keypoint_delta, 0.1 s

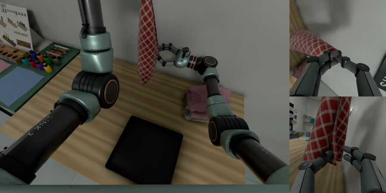R 72 427 567, -93 -5 36, 35 -34 87, 27, tips 0 -22 146, 12 22 147, -12 22 146. L -6 153 538, 49 58 65, 36 -81 46, 0, tips 0 4 142, 12 -6 144, -12 -5 144. Base. Head 0 54. Camera 1457, 0 81 58, 100 0 0

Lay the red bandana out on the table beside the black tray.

R501501501501498501496501493t500503500i500497500m500497500 L500500500500500500500500500t500481488i500515492m500515492 B500500500 E500500
